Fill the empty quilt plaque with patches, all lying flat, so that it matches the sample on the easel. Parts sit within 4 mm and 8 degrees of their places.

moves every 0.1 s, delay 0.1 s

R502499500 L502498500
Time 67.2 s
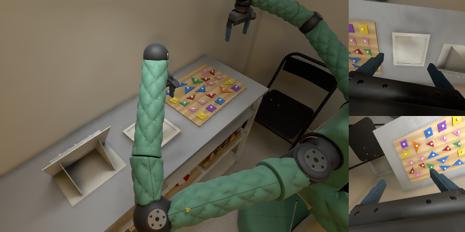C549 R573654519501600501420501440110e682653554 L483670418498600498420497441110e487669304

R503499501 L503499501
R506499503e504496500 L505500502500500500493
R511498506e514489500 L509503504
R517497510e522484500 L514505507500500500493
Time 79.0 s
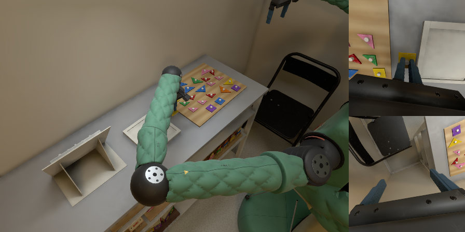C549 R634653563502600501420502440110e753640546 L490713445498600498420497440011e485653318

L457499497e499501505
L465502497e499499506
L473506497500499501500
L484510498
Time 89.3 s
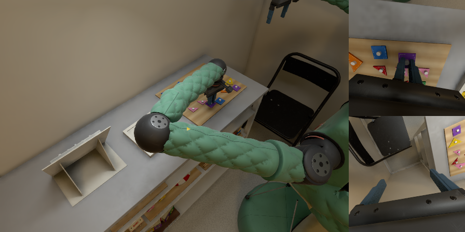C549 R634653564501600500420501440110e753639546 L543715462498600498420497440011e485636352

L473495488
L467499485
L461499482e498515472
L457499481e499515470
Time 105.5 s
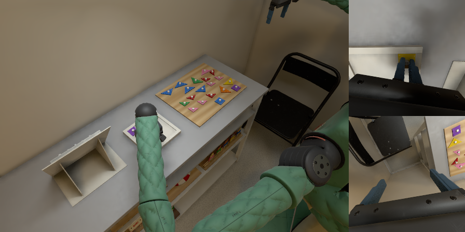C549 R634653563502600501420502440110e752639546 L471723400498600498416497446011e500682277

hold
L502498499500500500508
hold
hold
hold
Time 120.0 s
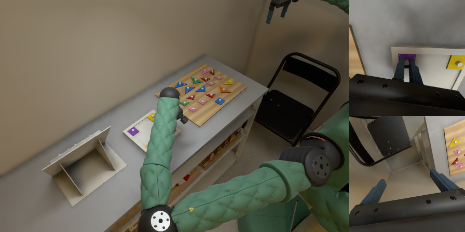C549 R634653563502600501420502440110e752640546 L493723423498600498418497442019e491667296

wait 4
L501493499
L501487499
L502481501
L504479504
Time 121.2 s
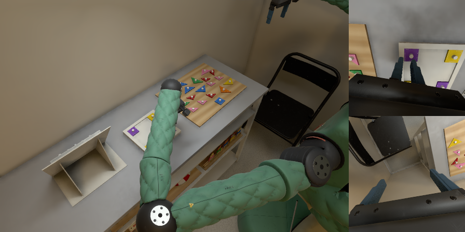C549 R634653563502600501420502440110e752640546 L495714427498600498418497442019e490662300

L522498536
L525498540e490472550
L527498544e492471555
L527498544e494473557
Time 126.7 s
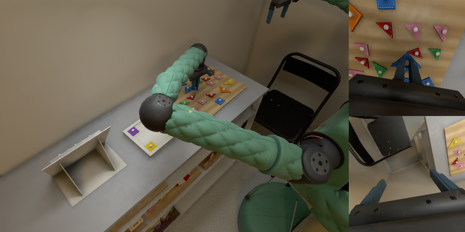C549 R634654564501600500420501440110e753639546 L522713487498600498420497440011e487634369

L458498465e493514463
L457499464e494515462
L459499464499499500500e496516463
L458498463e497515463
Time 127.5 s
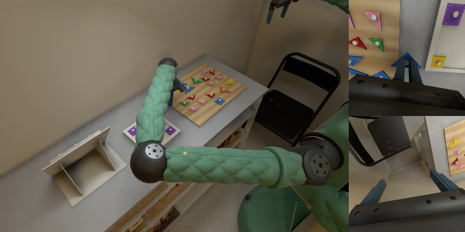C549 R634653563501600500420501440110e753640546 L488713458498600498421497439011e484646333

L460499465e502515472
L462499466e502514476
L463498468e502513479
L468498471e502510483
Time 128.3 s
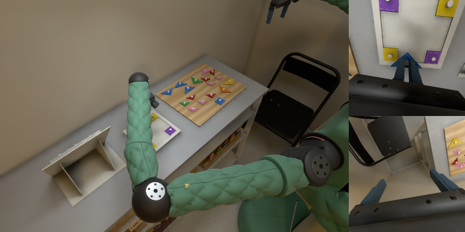C549 R634653563502600500420502440110e753640546 L460715435499600498421498439011e487657311

L496513495500499501500
L499511498
L501507499
hold
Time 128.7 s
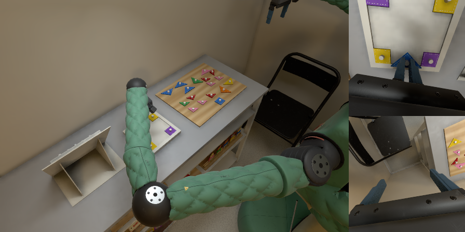C549 R634653563502600501420502440110e752640546 L458720433498600498422497438011e487659309

hold
L501498500
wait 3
L502498500
L503497501
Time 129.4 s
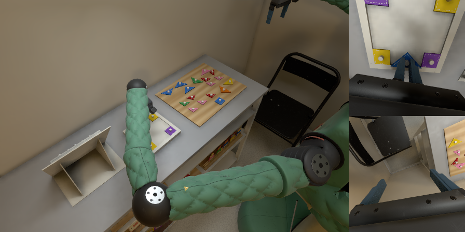C549 R634653563502600501420502440110e752640546 L458721433498600498422497438011e487660309

hold
hold
hold
L500500499
L500502498
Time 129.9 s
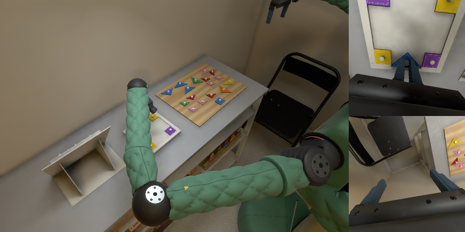C549 R634653563502600501420502440110e753640546 L459720434498600498422497438011e487660309

L500503498
L501503499
L501502500e497504507
L501501500e497506507
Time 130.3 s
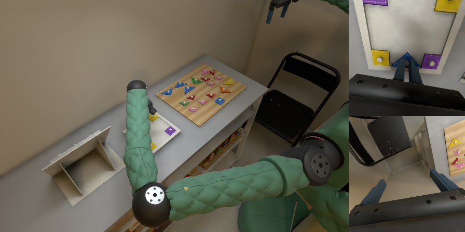C549 R634653563502600501420502440110e753640546 L458722433498600498422497438011e487660309

Le497504506
hold
hold
hold
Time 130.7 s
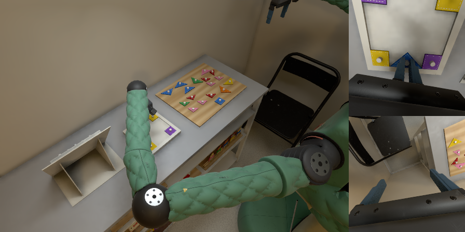C549 R634653563502600501420502440110e753639546 L458723433498600498422497438011e486662309

hold
L501498501
hold
L502498501
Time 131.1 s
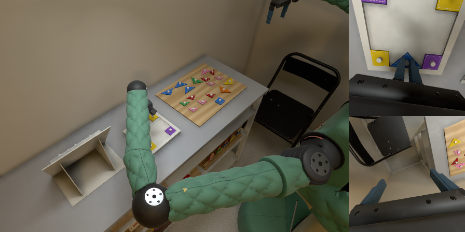C549 R634653563502600501420502440110e753639546 L458723433498600498422497438011e486662309

hold
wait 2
L501498500500501500500
L500498500
hold
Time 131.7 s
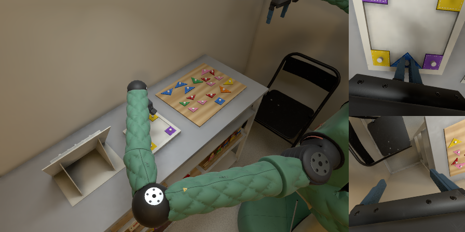C549 R634653563502600501420502440110e753639546 L458723434498600498421497438011e486662309

hold
hold
L501498500500500500508
hold
hold
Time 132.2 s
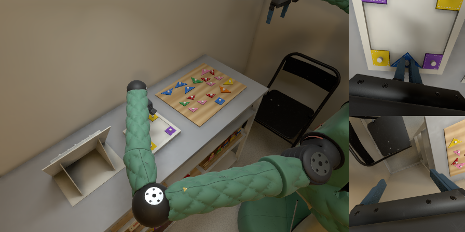C549 R634653563502600501420502440110e753639546 L458723434498600498421497439012e486662310

hold
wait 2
L501493500
L501487500
L503480501
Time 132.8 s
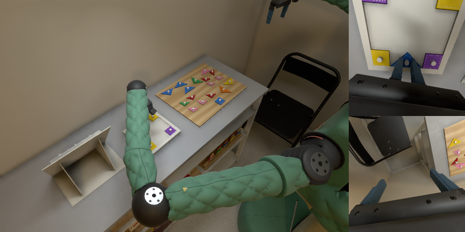C549 R634653563502600501420502440110e753639546 L458722434498600498421497439019e486662310

L505477503
L509479508
L513484514
L518491520e496486523
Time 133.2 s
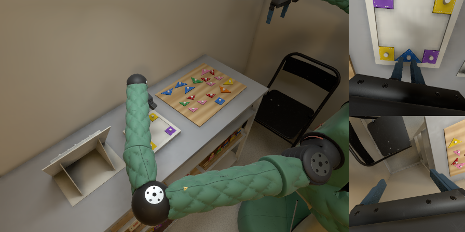C549 R634653563502600501420502440110e753639546 L460715435498600498421497439019e486660311

L523497525500500500505
L529498531
L532498534
L533497537500501500497e495484541
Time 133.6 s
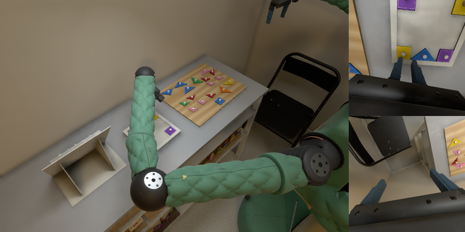C549 R634653563502600500420502440110e752640546 L468713446498600498421497439024e484655320

L534498538e496482544
L535498539e497484545
L536498539e497487546
L536499538e499488547
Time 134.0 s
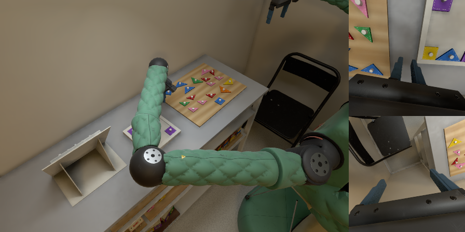C549 R634653563502600500420502440110e752640546 L482713461498600497421497439021e483649335

L535499538e500488548
L534499538e502490548
L534498537500501500506e503491549
L534499537e504493549
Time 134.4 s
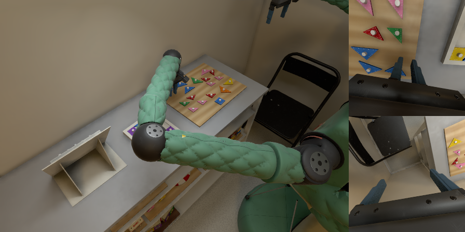C549 R634653563502600500420502440110e753639546 L496713478498600497421497439021e483643352

L532498536e506493548
L529499533501500500497e507495544
L524500527e506498538
L519504521e504501531
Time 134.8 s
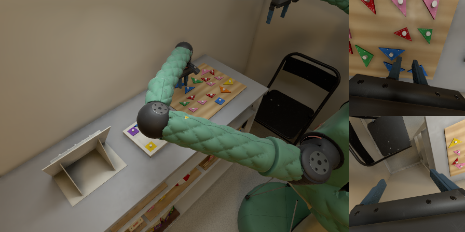C549 R634654564502600500420501440110e753640546 L509713493498600497420496440027e485640369

L514508515
L509513509
L504515504
L502514500
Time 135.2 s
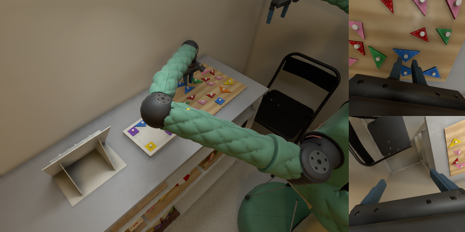C549 R634654564501600500420501440110e753639546 L515716500498600497420497440024e487640378

L501511499
L500509499
L500510499
L500507499
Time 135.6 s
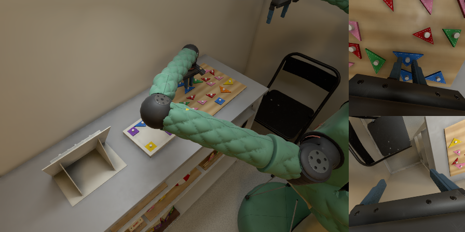C549 R634653564501600500420501440110e753639546 L516722501498600498420497440024e486642379

L500505498e501503507
hold
hold
hold
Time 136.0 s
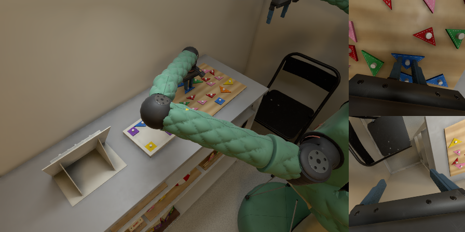C549 R634654564501600500420501440110e753640546 L516725500498600498420497440024e486643379

L499499499500501500496
hold
L500499499500500500500
hold
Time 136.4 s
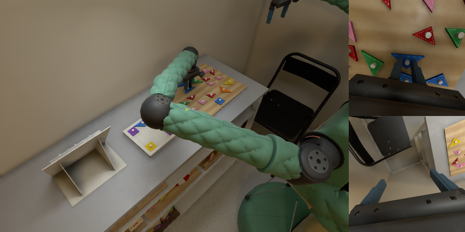C549 R634653564501600500420501440110e753640546 L516725500498600497420497441020e486643380

L500499499500500500496
L500499499
L500499499500500500496
hold
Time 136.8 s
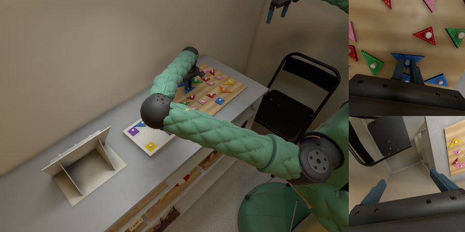C549 R634653564501600500420501440110e753640546 L516725501498600497420497441012e486643380

L500498499501500500497
hold
hold
L500499499500500500497
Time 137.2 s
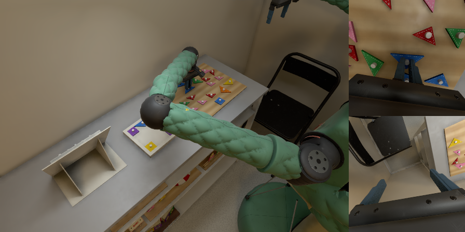C549 R634653564501600500420501440110e753640546 L516725501498600498420497441011e486643379

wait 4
L499499498
L499499497
hold
hold
hold
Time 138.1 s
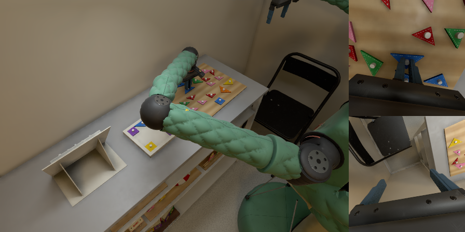C549 R634653564501600500420501440110e753640546 L515725500498600498420497441011e486643379

L500493499
L500486499
L499478497
L498475493e502492499
L496476487
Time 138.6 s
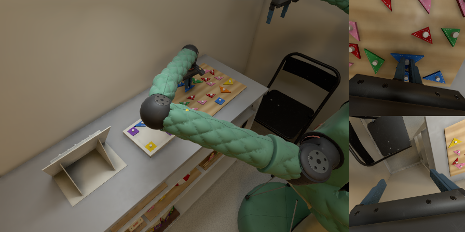C549 R634654564501600500420501440110e753640546 L515720500498600498420497441011e486642378

L493481481
L489490472499499500500
L487495465
L483498456e494508461
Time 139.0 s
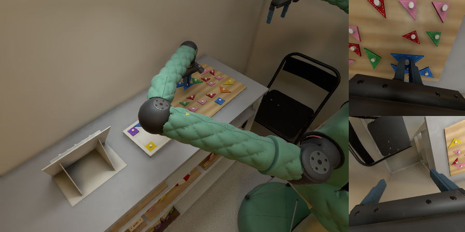C549 R634653564501600500420501440110e753639546 L513713493498600498420497440011e485639370

L482498451e495510455
L480498448e496512451
L480499446e497515450
L481499448500499500500e498516451
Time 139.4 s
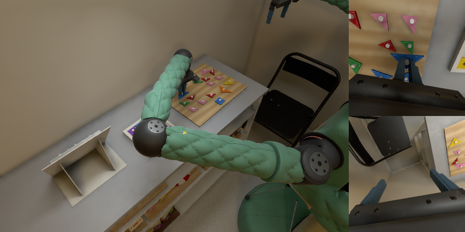C549 R634653563501600500420501440110e753640546 L505713474498600497420497440011e483643349

L481499448e500518451
L481499448e503519452
L481499448e505521452
L481499448e507522453
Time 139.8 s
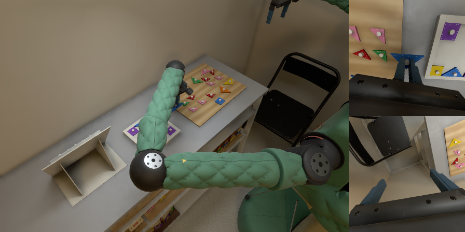C549 R634653563501600500420501440110e753640546 L497713452498600498421497439011e484651326

L482498448e509523454
L482499449499499500500e510525455
L483499450
L484498455
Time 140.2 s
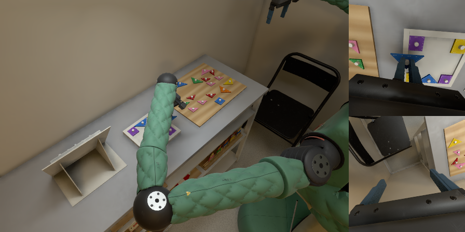C549 R634653563502600500420502440110e753640546 L489713431498600498421497439011e488661304

L487499462
L490503472
L493507479500499500500
L497511487
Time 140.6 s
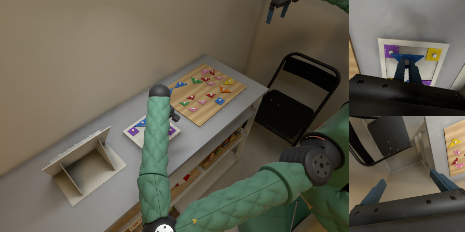C549 R634653563502600501420502440110e753639546 L483714415498600498421497439011e494671289

L499512492
L501511497
L501508499
hold
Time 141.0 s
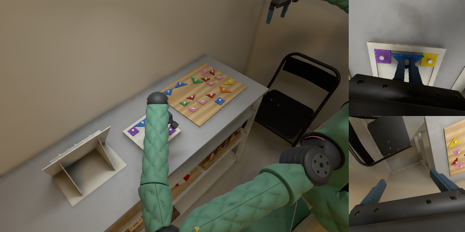C549 R634653563502600501420502440110e753639546 L482719411498600498422497438011e495675286

hold
hold
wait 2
L502498501
hold
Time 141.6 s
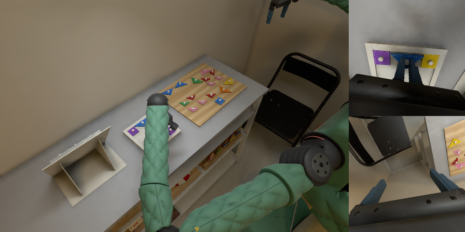C549 R634653563502600501420502440110e752639546 L482720411498600498422497438011e495675285

hold
L502498500
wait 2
L501500499
L502501499500501500500
